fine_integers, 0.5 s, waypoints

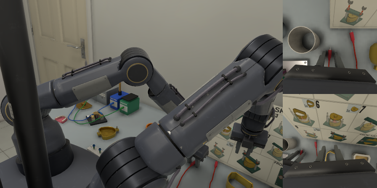R 590 -317 116, 29 6 -96, 21 -98 0, 28. L 522 -160 14, 29 -3 -96, -9 -100 0, 28. Base. Camera -190 -408 647, 72 55 -42, 62 -78 5
59006,-31700,11623,-30583,-3295,-4629,2774,52190,-16034,1444,30884,-1347,4669,2783,0,0,0

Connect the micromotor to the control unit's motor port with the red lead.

59017,-31703,11624,-30592,-3304,-4643,2774,52248,-16028,1454,30845,-1355,4694,0,9,-5,-1
